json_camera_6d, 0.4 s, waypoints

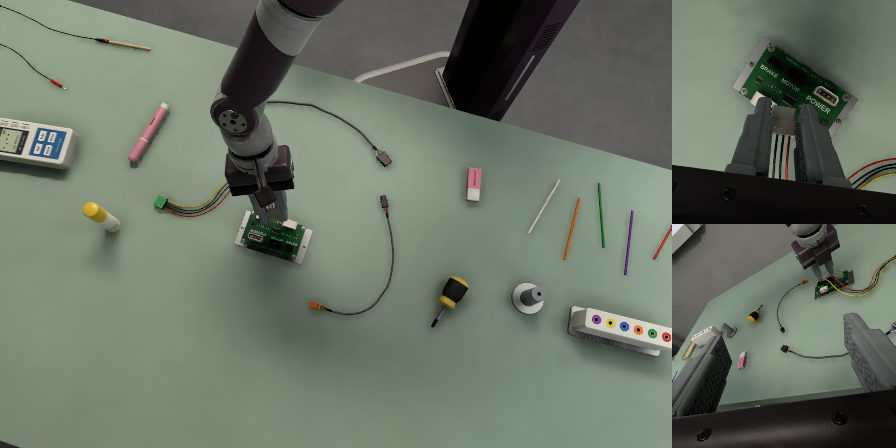R -41 -444 831, 3 100 -5, -91 5 40, 94. L -103 -20 890, 11 62 78, -99 12 4, 22. Camera 924, 1 -27 -96
{"right": {"position": [-0.041, -0.444, 0.831], "rotation": [-0.407, -0.033, -0.913, -0.913, 0.051, 0.405], "gripper": 0.094}, "left": {"position": [-0.103, -0.020, 0.890], "rotation": [0.068, 0.778, -0.624, -0.992, 0.120, 0.042], "gripper": 0.022}}

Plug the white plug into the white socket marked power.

{"right": {"position": [-0.041, -0.444, 0.831], "rotation": [-0.406, -0.033, -0.913, -0.913, 0.051, 0.404], "gripper": 0.094}, "left": {"position": [-0.124, -0.011, 0.890], "rotation": [-0.167, 0.823, -0.544, -0.986, -0.157, 0.065], "gripper": 0.020}}
